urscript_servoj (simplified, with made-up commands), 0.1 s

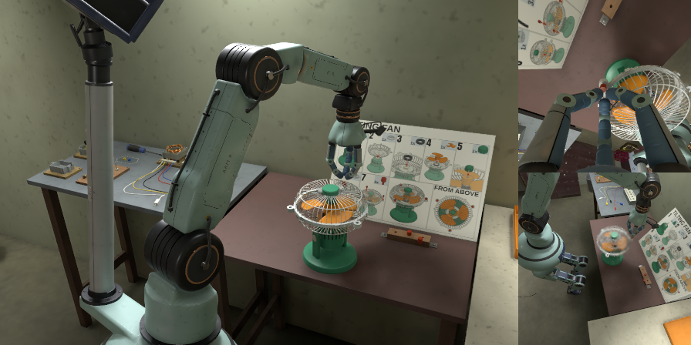R joints 5 16 84 0 71 159, 493 -41 209, -5 -1 -100, -96 -29 5, 6, tips 0 -11 146, 10 6 146, -9 6 146. Torso joints 130. Base. Camera -505 -633 797, 66 60 -45, 65 -76 -5
servoj([0.0790, 0.2796, 1.4719, 0.0011, 1.2342, 2.7718])
rq_move(244)
set_thumb([0.000, -0.011, 0.146])
set_index([0.010, 0.006, 0.146])
set_middle([-0.009, 0.006, 0.146])
set_torso([0.130])
set_base([0.000, 0.000, 0.0000])

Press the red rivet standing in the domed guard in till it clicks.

servoj([0.0770, 0.2823, 1.4677, -0.0035, 1.2400, 2.8541])
rq_move(243)
set_thumb([0.000, -0.012, 0.146])
set_index([0.009, 0.006, 0.146])
set_middle([-0.010, 0.006, 0.146])
set_base([0.000, 0.000, 0.0001])
